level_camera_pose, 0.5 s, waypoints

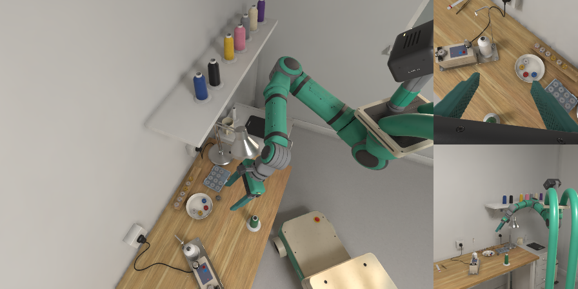R -1 828 328, -52 84 -13, -17 4 99, 92. Camera 1187, -6 82 57, 100 7 0
R500707332448584487483504599092

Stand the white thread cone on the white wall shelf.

R488720321446583485477503597092
